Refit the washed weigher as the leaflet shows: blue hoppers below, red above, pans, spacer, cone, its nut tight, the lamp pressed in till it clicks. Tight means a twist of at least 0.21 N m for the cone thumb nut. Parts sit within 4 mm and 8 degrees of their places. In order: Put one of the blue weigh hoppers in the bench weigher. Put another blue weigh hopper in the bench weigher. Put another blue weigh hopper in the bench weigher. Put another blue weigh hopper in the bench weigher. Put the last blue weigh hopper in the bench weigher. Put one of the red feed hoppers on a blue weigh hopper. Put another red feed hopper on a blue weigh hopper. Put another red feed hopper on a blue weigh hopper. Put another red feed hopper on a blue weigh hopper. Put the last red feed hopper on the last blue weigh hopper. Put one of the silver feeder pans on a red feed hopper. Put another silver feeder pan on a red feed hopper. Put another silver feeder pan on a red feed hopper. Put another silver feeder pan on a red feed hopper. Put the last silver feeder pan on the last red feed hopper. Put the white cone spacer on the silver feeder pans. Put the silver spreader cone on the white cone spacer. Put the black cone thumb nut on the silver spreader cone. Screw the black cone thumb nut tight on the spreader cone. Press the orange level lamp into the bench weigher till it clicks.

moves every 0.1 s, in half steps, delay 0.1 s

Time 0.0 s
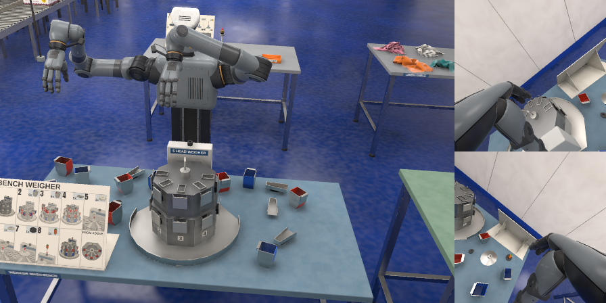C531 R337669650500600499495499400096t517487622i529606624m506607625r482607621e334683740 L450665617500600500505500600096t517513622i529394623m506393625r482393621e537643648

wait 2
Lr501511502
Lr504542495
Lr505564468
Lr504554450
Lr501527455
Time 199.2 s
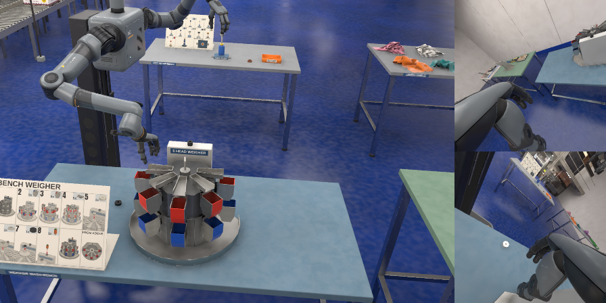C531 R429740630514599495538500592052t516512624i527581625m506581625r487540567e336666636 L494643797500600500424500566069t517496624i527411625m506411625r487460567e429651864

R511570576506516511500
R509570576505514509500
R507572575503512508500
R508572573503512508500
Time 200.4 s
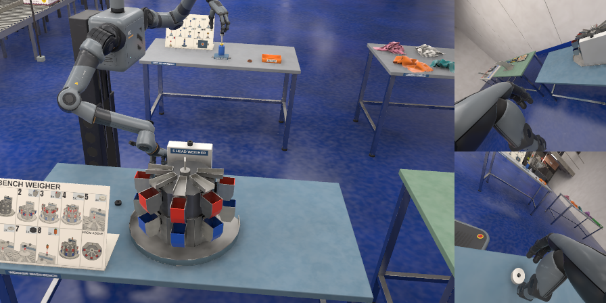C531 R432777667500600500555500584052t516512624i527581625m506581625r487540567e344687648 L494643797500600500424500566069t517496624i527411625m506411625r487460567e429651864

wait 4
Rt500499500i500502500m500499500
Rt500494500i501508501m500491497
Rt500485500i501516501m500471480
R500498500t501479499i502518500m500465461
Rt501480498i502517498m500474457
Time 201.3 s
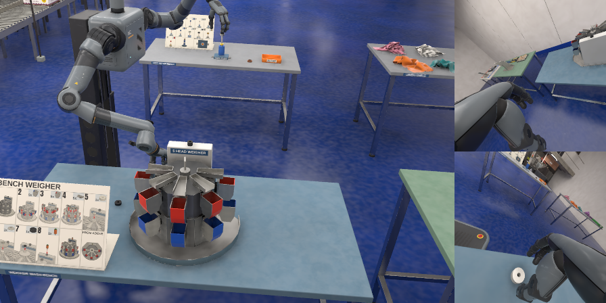C531 R432777667500600500554500584056t516507624i527589626m506569620r487540567e344687648 L494643797500600500424500566069t517496624i527411625m506411625r487460567e429651864

Rm500490473
Rm500499488
Rm500500495
hold
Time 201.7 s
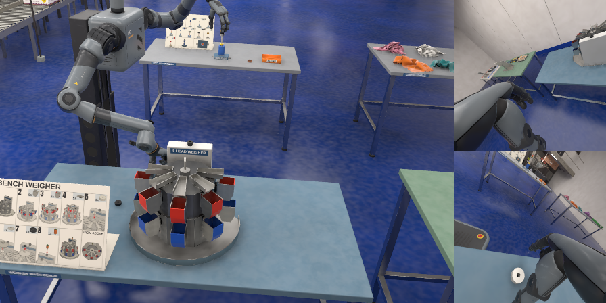C531 R432777667500600500554500584069t517488622i529603624m506544579r487540567e344687647 L494643797500600500424500566069t517496624i527411625m506411625r487460567e429651864

R500502500t499505502i499495501
R500504500t500510502i499489501
R500504500t500511501i499490500
R501504498t500512501i499492499
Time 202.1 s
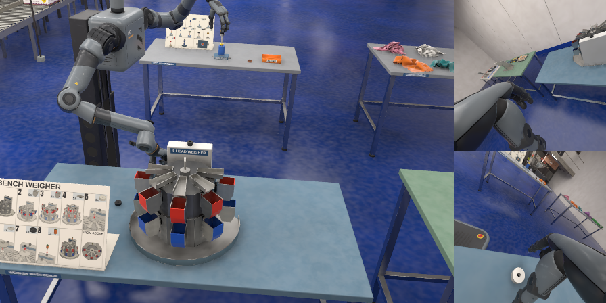C531 R432777667500600500555500584064t517491623i528598626m506544575r487540567e344687648 L494643797500600500424500566069t517496624i527411625m506411625r487460567e429651864

R501504498t500508500i500493493
R500506500i500489487
R500506500t500502496i500489484
R500504500t500505492i500494491
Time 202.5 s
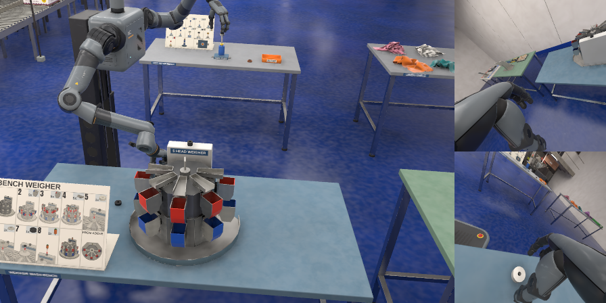C531 R432778667500600500555500584044t517503624i527584620m506544575r487540567e345687648 L494643797500600500424500566069t517496624i527411625m506411625r487460567e429651864

R500504500t500512484i500496495
R501506498t500511486i500498499
R501506498t500505498i500498499m500500499
R500504500t500501504i500495499m500500497r500500498
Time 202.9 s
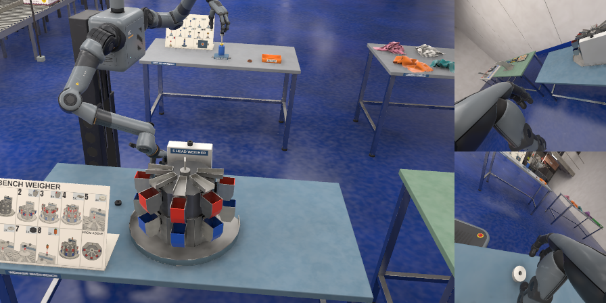C531 R433780667500600500554500584030t517514611i527577609m506544575r487540567e345688648 L494643797500600500424500566069t517496624i527411625m506411625r487460567e429651864

R500508500t500501498i500499500m500500499r500501500
R500516500t500502496i500498499r500500499
R499530502t500505496i500496499m500500498r500500498
R502546501t500499497i500502500m500500501r500500501
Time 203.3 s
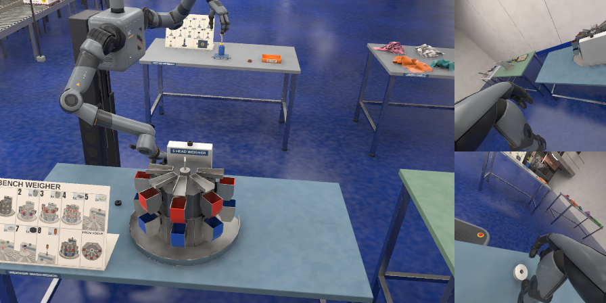C531 R433782667500600500554500584026t518517610i526574609m506544574r487541566e346689648 L494643797500600500424500566069t517496624i527411625m506411625r487460567e429651864

R502546501t500499498
R500530500r500500502
R498514499
hold
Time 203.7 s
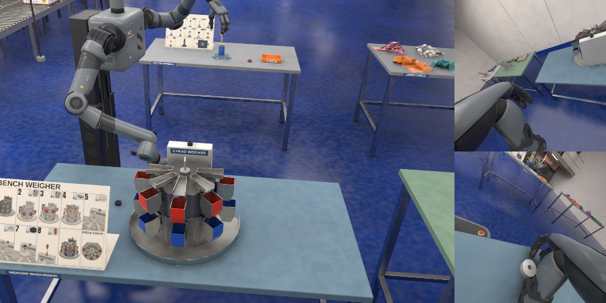C531 R433790667500600500555500584027t517516607i527576609m506544574r487541567e350692651 L495643797500600500424500566069t517496624i527411625m506411625r487460567e429651864

hold
Ri500501501
hold
Rt500506500i500495501
Rt500511500i499489500
Rt500511500i499489500
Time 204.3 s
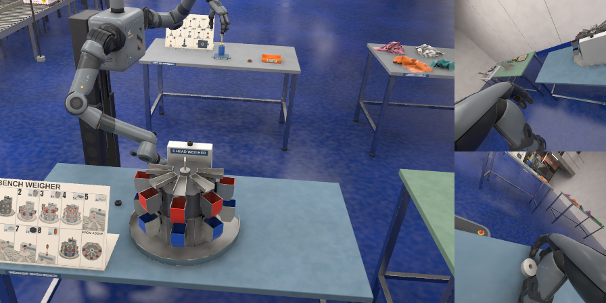C531 R433790667500600500555500584026t517517607i527575608m506544575r487540567e350692651 L494643797500600500424500566069t517496624i527411625m506411625r487460567e429651864

Rt500509500i499489500
Rt500499500i500501500
Rt501497499i500499499m500500499r500500499
Rt501499499i500497498m500500497r500500497
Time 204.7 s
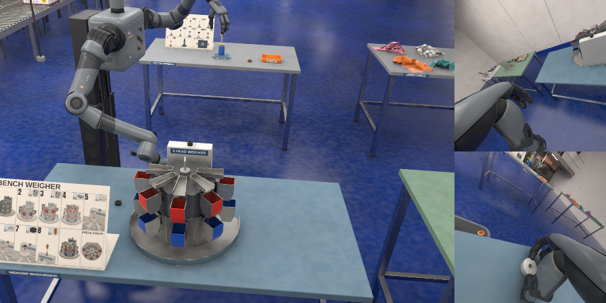C531 R433790667500600500555500584014t517525608i526567609m506544575r487540567e350692651 L494643797500600500424500566069t517496624i527411625m506411625r487460567e429651864

Rt501501499i500495498
R502488496t501504500i500494499m500500497r500500497
R505464493t500505499m500500497r500500497
R513438486t500505499i499494499m500500497r500500497
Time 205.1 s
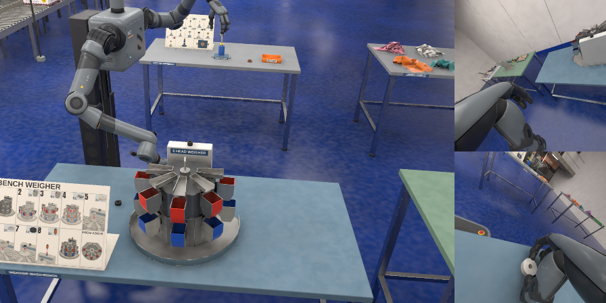C531 R433790667500600500555500584015t517523607i526566608m506544572r487540564e349692651 L494643797500600500424500566069t517496624i527411625m506411625r487460567e429651864

R518420477t500506498i499493498m500500497r500500497
R524408473t501505499m500500497r500500497
R525404472m500500497
R526402470m500500497r500501497
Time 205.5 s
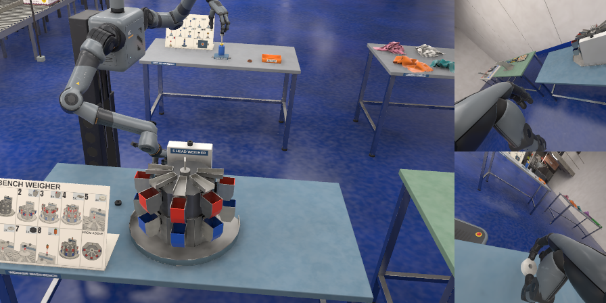C531 R436776663500600500554500584013t516525607i526566609m506544568r487541561e347686645 L494643797500600500424500566069t517496624i527411625m506411625r487460567e429651864

R527402468500504500500
R525402467500510500500m500501498
R526402465502518501500m500501498r500501499
R524404464502524501500
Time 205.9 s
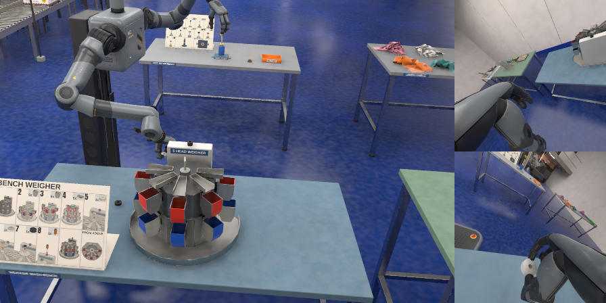C531 R442752656501600499557500582013t516525608i526566609m506544565r487541557e346678639 L495643797500600500424500566069t517496624i527411625m506411625r487460567e429651864

R525404463500528500500e489476489
R522406459500528500500e491478490
R520406452500530500500e494478489
R519412445499532502500
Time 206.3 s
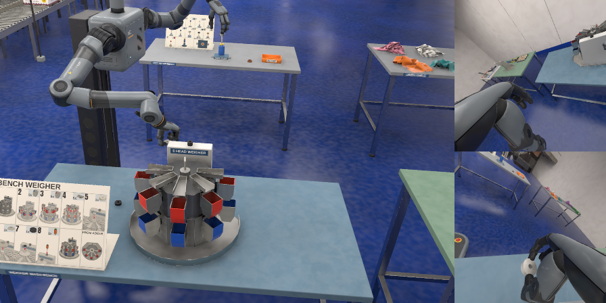C531 R447731648501600500572500569014t516525608i526566609m506545563r486542557e343672636 L494643797500600500425500566069t517496624i527411625m506411625r487460567e429651864

R517420435499532502500
R518426427500532500500
R522434422500532500500
R528444414500532500500
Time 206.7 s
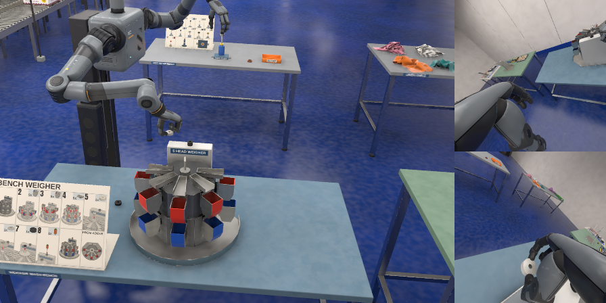C531 R451713634500600500587500550014t516525608i526566609m506545563r486542557e343668633 L494643797500600500424500566069t517496624i527411625m506411625r487460567e429651864

R534460410500532500500
R537472407500532500500
R540484402498532499500
R538496401498530499500
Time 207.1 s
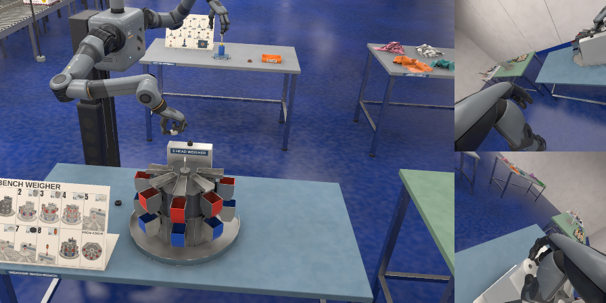C531 R457704618500600501595500531014t516525608i526566609m506545563r486542557e350665629 L494643797500600500424500566069t517496624i527411625m506411625r487460567e429651864

R535500402498528499500
R534504404497528501500
R533506403497526501500
R531506411498520499500
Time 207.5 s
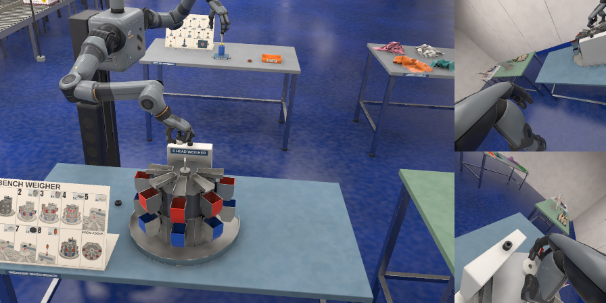C531 R465702594500600501600500506014t516525608i526566609m506545563r486542557e361663626 L494643797500600500424500566069t517496624i527411625m506411625r487460567e429651864

R526508429498512499500
R516508452498508499500
R506504481
hold
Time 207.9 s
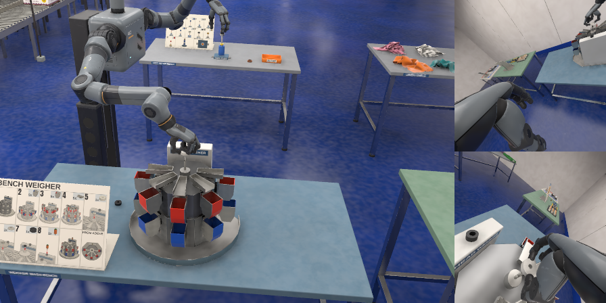C531 R471703578500600501600500495014t516525608i526566609m506545563r486542557e372662625 L495643797500600500424500566069t517496624i527411625m506411625r487460567e429651864

R499500502
hold
R500504500
R500508500499500497500
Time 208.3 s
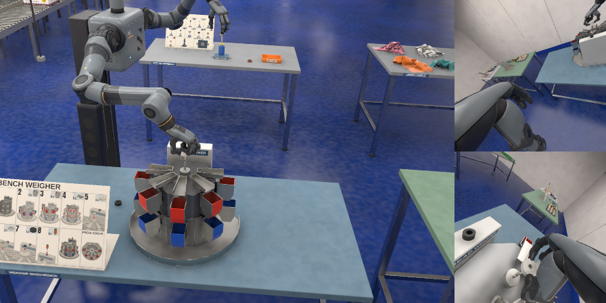C531 R471704577500600500600500494014t516525608i526566609m506545563r486542557e372662625 L494643797500600500424500566069t517496624i527411625m506411625r487460567e429651864

R500510500
R499512502
R499512502
R500512500
